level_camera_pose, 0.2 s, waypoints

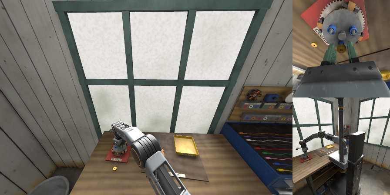R -194 676 505, 0 100 1, 39 -1 92, 32. Base. Camera 771, 0 46 89, 100 0 0
R452669376500600501539499592032 B500500500

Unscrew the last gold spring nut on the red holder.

R452669376499600501564500576032
